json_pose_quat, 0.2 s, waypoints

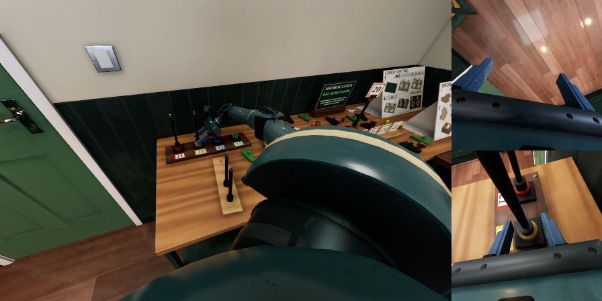R 566 -480 55, 46 68 -58, 83 -56 0, 48. L 291 439 221, 0 0 -100, -12 99 0, 110. Base. Head -53 40. Camera 80 -68 501, 46 -61 -64, -80 -60 0
{"right": {"position": [0.566, -0.480, 0.055], "rotation": [0.216, -0.783, -0.419, -0.407], "gripper": 0.048}, "left": {"position": [0.291, 0.439, 0.221], "rotation": [0.002, -0.059, 0.998, 0.002], "gripper": 0.110}, "base": [0.000, 0.000, 0.000], "head": [-0.924, 0.699]}

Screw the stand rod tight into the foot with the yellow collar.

{"right": {"position": [0.565, -0.477, 0.054], "gripper": 0.009}}
